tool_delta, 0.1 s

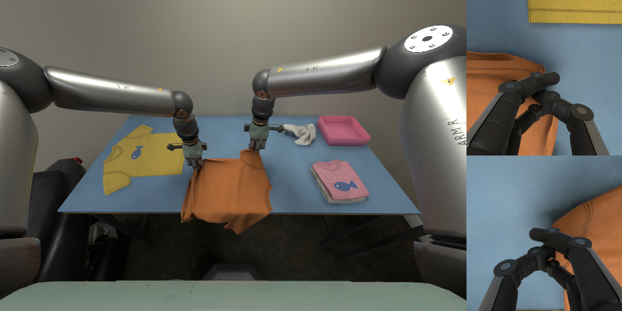R 100 499 487, 0 100 8, -1 8 -100, 0, tips 0 5 139, 23 -8 140, 0 17 150, -23 -9 140. L -156 544 431, 0 100 8, 0 -8 100, 0, tips 0 -6 140, 23 9 140, 0 -17 150, -23 8 141. Base. Head 0 49. Camera 602, 0 75 66, 100 0 0

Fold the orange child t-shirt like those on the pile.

R500476506504500500500t500513491i500500500m500473489r500500500 L499523503495500500500t500486490i500500500m500528489r500501499 B500500500 E501500
